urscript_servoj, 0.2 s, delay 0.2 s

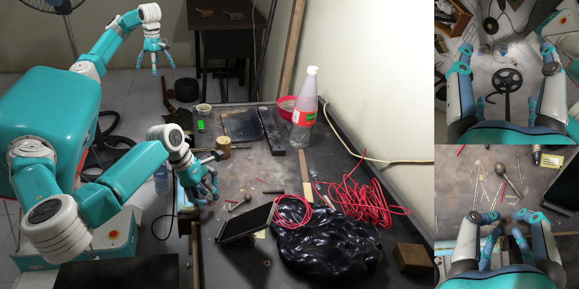R joints 98 86 -61 118 -100 80 17, 565 -319 41, 47 -3 -88, -67 -65 -34, 33, tips 0 -23 123, 23 0 123, 0 23 123, -23 0 123. L joints 113 97 -54 119 -57 110 -33, 392 341 146, 0 0 -100, 0 -100 0, 126, tips 0 73 123, 73 0 123, 0 -73 123, -73 0 123. Torso joints 84. Camera 528 -922 647, 8 81 -59, 100 -10 0
servoj([1.7070, 1.5089, -1.0675, 2.0620, -1.7495, 1.3955, 0.2964]) # right
rq_move(189) # right
set_thumb([0.000, -0.023, 0.123]) # right
set_index([0.023, 0.000, 0.123]) # right
set_middle([0.000, 0.023, 0.123]) # right
set_ring([-0.023, 0.000, 0.123]) # right
servoj([1.9698, 1.6916, -0.9406, 2.0805, -0.9951, 1.9213, -0.5744]) # left
rq_move(0) # left
set_thumb([0.000, 0.073, 0.123]) # left
set_index([0.073, 0.000, 0.123]) # left
set_middle([0.000, -0.073, 0.123]) # left
set_ring([-0.073, 0.000, 0.123]) # left
set_torso([0.084])

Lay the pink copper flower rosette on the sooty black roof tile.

servoj([1.6983, 1.5019, -1.0720, 2.0539, -1.7607, 1.3866, 0.2945]) # right
set_thumb([0.000, -0.023, 0.122]) # right
